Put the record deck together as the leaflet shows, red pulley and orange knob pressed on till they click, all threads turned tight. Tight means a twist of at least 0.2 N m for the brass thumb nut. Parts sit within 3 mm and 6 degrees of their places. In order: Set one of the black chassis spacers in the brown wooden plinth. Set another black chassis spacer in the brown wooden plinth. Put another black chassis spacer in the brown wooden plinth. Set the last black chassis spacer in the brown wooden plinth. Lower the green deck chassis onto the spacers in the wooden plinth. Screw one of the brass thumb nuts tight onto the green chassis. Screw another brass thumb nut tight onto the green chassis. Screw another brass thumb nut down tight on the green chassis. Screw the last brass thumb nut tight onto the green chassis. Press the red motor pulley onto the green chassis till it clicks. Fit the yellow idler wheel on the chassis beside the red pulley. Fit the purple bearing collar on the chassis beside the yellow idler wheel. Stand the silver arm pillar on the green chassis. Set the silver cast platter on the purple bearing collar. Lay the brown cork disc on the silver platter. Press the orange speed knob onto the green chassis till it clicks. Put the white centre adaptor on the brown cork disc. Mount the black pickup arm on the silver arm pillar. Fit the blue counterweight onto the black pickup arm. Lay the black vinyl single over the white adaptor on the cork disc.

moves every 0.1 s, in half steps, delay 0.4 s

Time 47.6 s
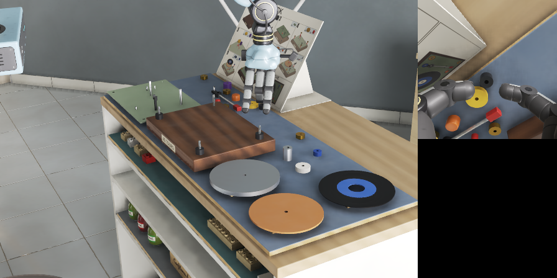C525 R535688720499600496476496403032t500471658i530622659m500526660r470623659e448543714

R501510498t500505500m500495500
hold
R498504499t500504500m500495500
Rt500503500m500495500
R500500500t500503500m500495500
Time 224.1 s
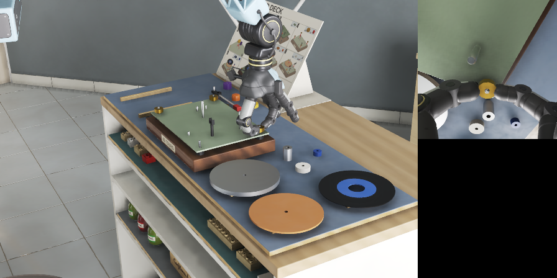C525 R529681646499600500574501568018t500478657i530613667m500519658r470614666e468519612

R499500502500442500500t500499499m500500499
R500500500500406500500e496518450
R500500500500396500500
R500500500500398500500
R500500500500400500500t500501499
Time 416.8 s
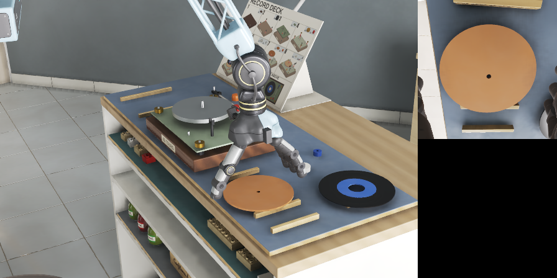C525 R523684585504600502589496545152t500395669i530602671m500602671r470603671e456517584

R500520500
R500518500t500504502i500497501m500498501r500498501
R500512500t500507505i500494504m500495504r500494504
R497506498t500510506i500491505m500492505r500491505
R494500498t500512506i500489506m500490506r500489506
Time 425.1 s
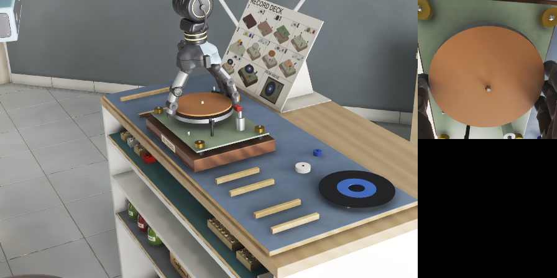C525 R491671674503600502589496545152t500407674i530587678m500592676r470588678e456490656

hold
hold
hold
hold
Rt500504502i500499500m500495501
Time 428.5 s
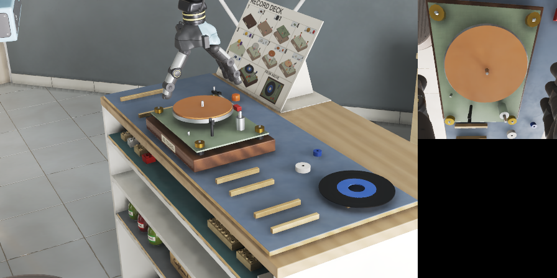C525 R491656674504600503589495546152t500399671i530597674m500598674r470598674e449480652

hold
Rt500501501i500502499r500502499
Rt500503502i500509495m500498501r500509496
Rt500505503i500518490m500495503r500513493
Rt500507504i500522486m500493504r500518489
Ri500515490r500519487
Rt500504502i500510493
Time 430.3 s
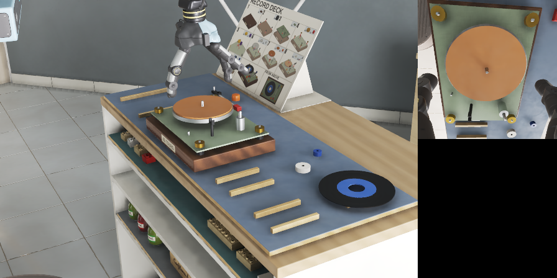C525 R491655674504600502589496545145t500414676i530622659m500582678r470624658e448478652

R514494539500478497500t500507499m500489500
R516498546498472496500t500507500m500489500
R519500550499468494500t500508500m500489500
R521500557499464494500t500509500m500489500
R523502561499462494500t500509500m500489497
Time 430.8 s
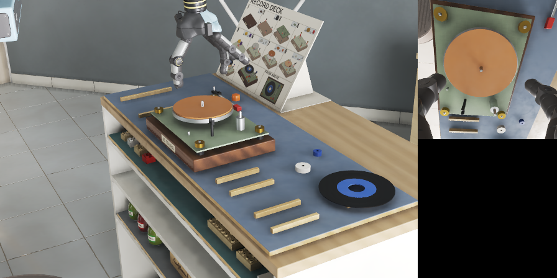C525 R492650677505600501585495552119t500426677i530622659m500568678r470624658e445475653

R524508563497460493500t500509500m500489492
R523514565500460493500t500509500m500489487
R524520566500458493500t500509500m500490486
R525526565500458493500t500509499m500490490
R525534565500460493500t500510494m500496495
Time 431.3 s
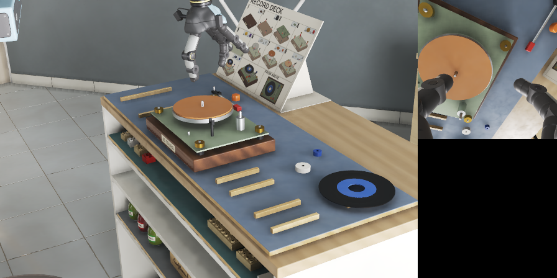C525 R497650692508600502564493576088t500438676i530622659m500549677r470624658e446478659

R524538566503460492500t500511490m500497499
R525542565503460492500t500511486m500496500
R524542563505460493500t500510487
R524544563505460493500t500509491
R524544563505460493500t500503501i500502498m500495498
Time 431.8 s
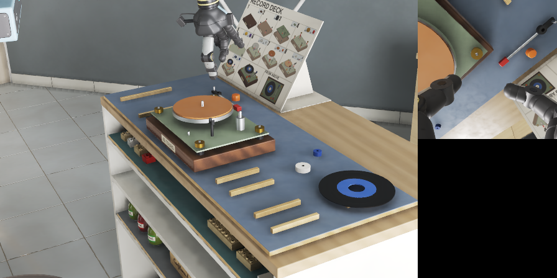C525 R503655708512599505535491593060t500449676i530622659m500533661r470624658e452486666

R523544561505462493500t500507501i500499500m500482492r500497502
R522542555505466493500t500496500i500503497m500501500r500501499
R518542547503470495500t500499498i500504496r500502498
R516542540505474496500t500503498m500507503
R513544534505480496500t500503499m500504501r500504496
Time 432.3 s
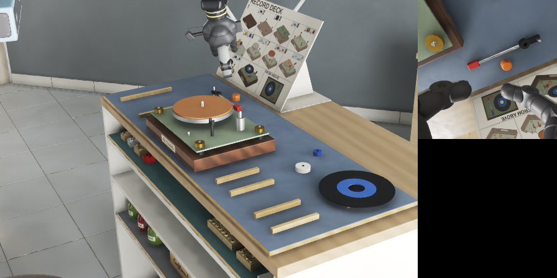C525 R510667726514598513495487599038t500467658i530622659m500528660r470624658e460500669

R513542524504484498500r500504496
R506538519501488498500
R503532510501494498500r500505496
R501526506
R502518501r500502498
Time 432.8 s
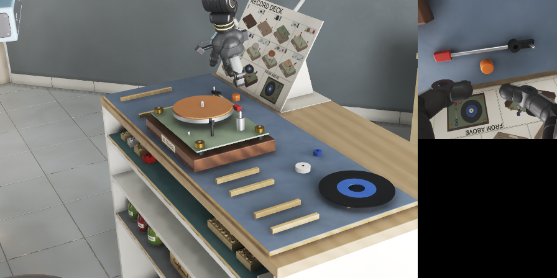C525 R515679739513597520469485594035t500469658i530620661m500527659r470622660e468516668

R500512500
R500506500
hold
hold
R498506499
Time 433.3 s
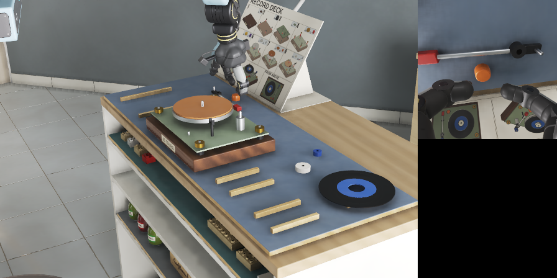C525 R516686742513597521464484592036t500469658i530620661m500528660r470625657e470524670

R498512499
R498522499
R501528498
R500526497
R498518499t500502500m500499500
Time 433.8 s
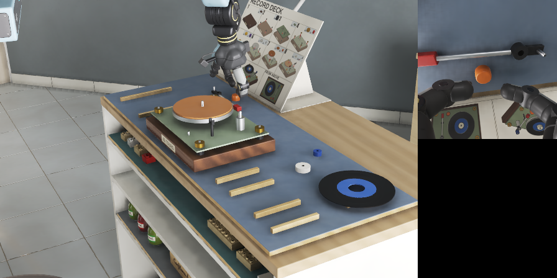C525 R516688741513597522464484592036t500469658i530620661m500528660r470625657e470525670

R498510499t500505500m500496500
R500506500t500505500
Rm500496500
Rt500503500m500496500
Rm500496500
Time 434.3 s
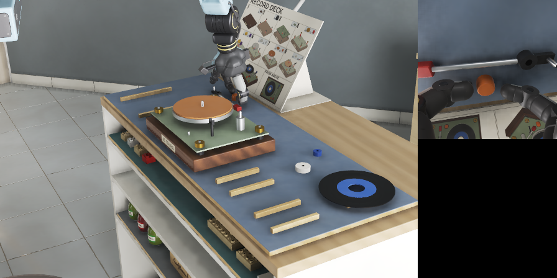C525 R516694741513597522464484592035t500469658i530620661m500528660r470625657e471530672

Rt500503500m500496500
Rt500503500m500496500
Rt500504500m500499500
R499502502t500501500i500504496m500498499r500499501
Rt500502498i500501499m500494497r500494505
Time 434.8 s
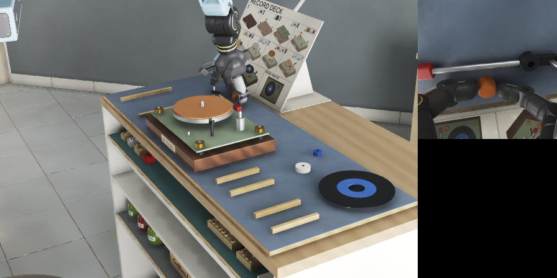C525 R516694741513597521464485592025t500474657i530620661m500522660r470625657e471530672

Rt500504498i500497503m500491496r500493506
Ri500494505r500492506
R500498500t500506498i500493505m500491497r500492506
R500486500i500494505r500492506
R498466499t500505498i500495503m500493498r500492505
R493434485500496500500t500503499i500496502m500496499r500492505e494448464
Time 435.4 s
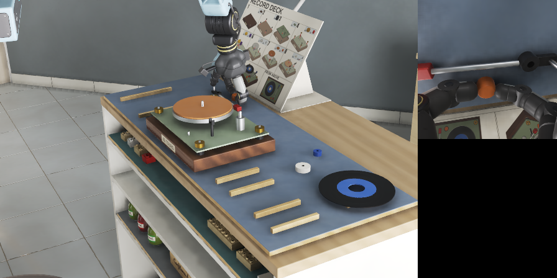C525 R516694741513597521464485592020t500476657i530617664m500519659r470619662e471530672

R487408466500494500500i500499500m500497499r500492505e491426440
R479394436500488500500i500505497r500492504e485408411
R469394409500484500500t500504498m500495498r500494503e479406387
R460412386500478503500i500505497m500494497r500495503e475414377
R455434373500476503500t500505498m500492497r500496502e470422390
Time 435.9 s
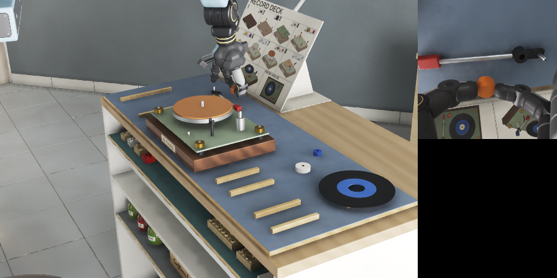C525 R515685739513597522462485591020t500476658i530604673m500518660r470607670e470524669

R453464366500474503500t500506497m500491496r500496502e474448388
R451486365499474502500i500499500r500497501
R451500362499474502500r500498501e480482390
R452502360499474502500i500499500e476480399
R452502360499474502500i500495503e472482402
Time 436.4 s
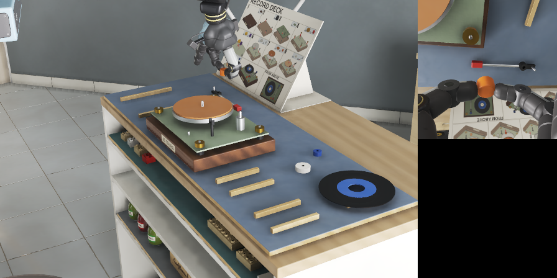C525 R506662713510597524447484584019t500476658i530609670m500518659r470598675e463500645

R452500360500474503500i500493504r500499500e466484403
R453500362500474503500e462486405
R453502366499476502500e461488409
R459510385500478500500i500497501e469498419
R469520409500482500500e480512432
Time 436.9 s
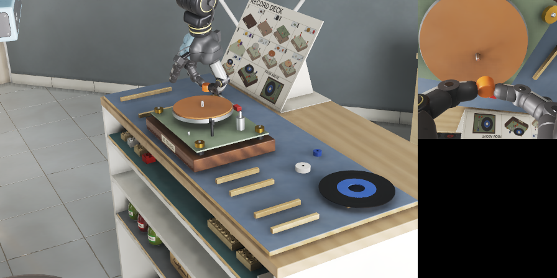C525 R493662678504597525429485569019t500476658i530605672m500518659r470595676e457493618

R480542442499488502500i500497501e501532457
R489560470i500496501
R495558489
R500542497i500498501m500493497
R500522500m500492497
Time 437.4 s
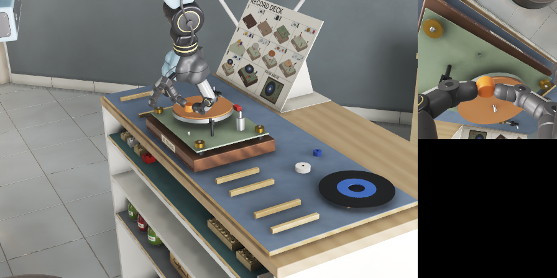C525 R483664648498596526417484554019t500476658i530598675m500518659r470594676e448492596

Rt500505498m500495498
Rt500503498m500497499r500501500
Rt500503499i500504498r500504499
Ri500506497r500505498
R502500501500498500500i500506497r500505498
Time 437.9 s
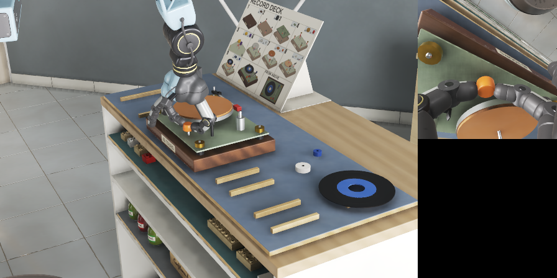C525 R482676646497597526417484553019t500476658i530594676m500518659r470594676e453501594

R500502503
R500502503
R499504502i500502499r500501499
R500506500
R500508500
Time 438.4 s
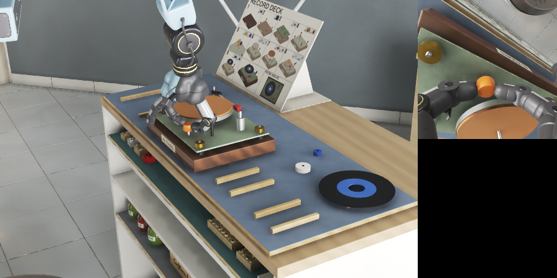C525 R482676646497597526416484552020t500476658i530600674m500519660r470600674e453501594

R500510500
R499512502
R499512502
R500512500
R500510500
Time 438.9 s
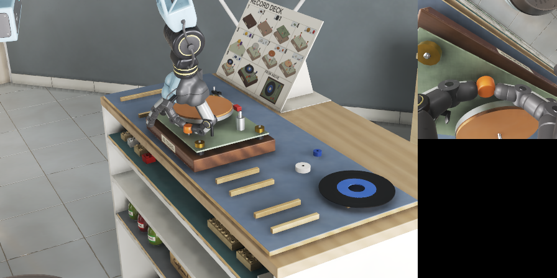C525 R482677646497597526416484552020t500476658i530602673m500519660r470602673e454502594

R500510500
R500498500t500503499i500498501m500494498r500498501
Ri500496502r500496502
Ri500495503r500495502
Ri500495502r500495502
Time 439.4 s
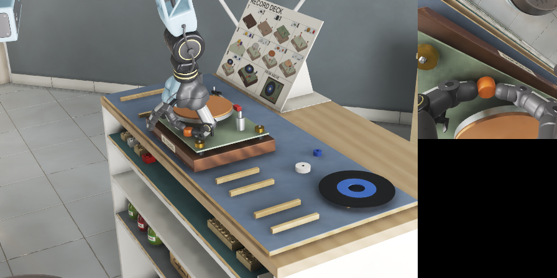C525 R482680646497597526416484552020t500476657i530602673m500519660r470602673e455504595

hold
hold
Rt500502499m500497499
Rt500500499i500502500m500499500r500501500
Rt500499500m500501500
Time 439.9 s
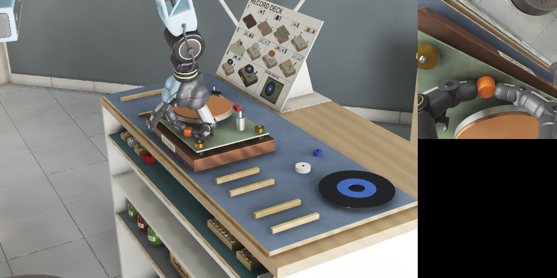C525 R482679646497597525416484552020t500476658i530595676m500519660r470596675e455504595

Rt500499500i500501500
Rt500499500m500501499
Rt500498500m500501500
Rt500494500i500502499m500506500r500502499
Ri500514492m500506500r500514492
Rt500497500i500517490r500517490
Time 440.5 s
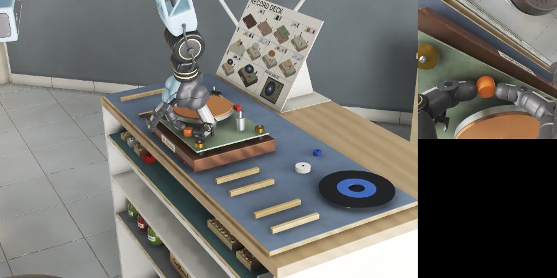C525 R482679646497597525416484552023t500475657i530597676m500521660r470597675e455504595

Ri500516490r500516490
Ri500515489r500514490
Rt500501501i500511491r500511492
Rr500507494
Rr500504497
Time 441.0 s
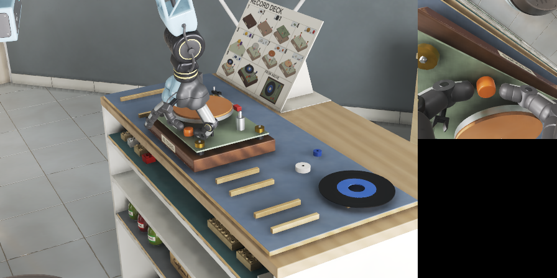C525 R482679646497597526416484552033t500470657i530611668m500526660r470611668e455504595

R500494500i500502498
R498484499
R498478499t500503500m500497500
R500478500t500505500m500495500
R499486502
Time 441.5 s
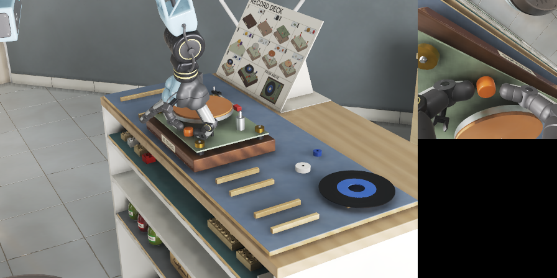C525 R482679646497597526416484552033t500471658i530624658m500527660r470624658e455504595

R498494503t500504500m500495500
R496498502t500503500m500495500
R496500502t500503500m500495500
R495500504t500503499m500495500
R495500504t500504499m500495500
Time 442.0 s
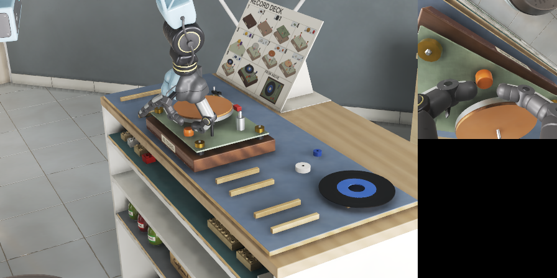C525 R482675646497597525416484552025t500474658i530625657m500523660r470625657e453501594

R495500504t500504500m500495500
R495500504t500504500m500495500
R498502503t500504500m500495500
R499506502t500504500m500495500
R499512502t500504500m500495500
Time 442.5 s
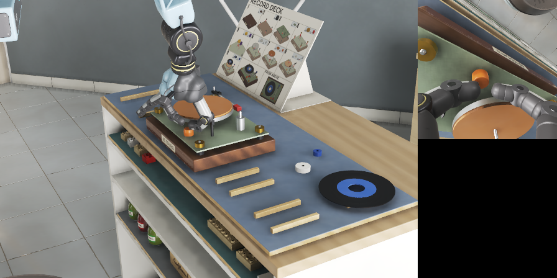C525 R481675647497597525416484552013t500479658i530625657m500515660r470625657e453500595

R499518502t500504500m500497500
R499520502
R497522500t500501503m500499500
R499524502502500501500m500499500
Rt500501503m500500501
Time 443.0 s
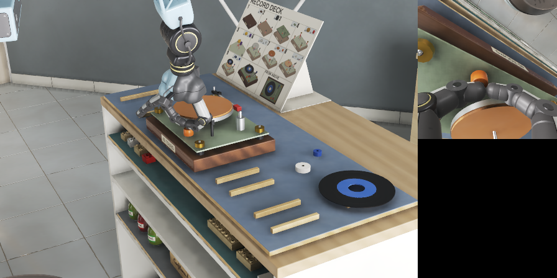C525 R480676647497597525416484552000t500486656i530625657m500508660r470625657e454501596

Rm500500501
Rm500500501
Rt500500504m500501501
R493510503t500490505m500506502
R493494503t500487506m500507502
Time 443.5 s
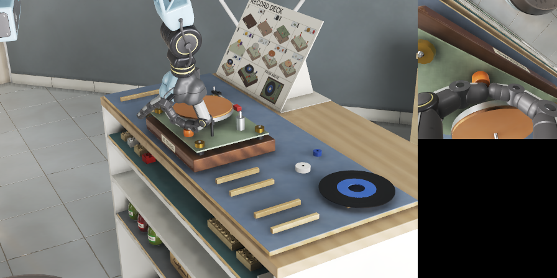C525 R481677647498597525416485552000t500490654i530625657m500511659r470625657e454501596

R499466502502502501500t500487506m500505501
R513432495500506500500t500485505m500505500
R535422485497514500500t500490501m500506500
R565442475494524501500t500492499m500509499
R599472464492536501500t500493500m500510500
R626492454489544502500t500491501m500511500
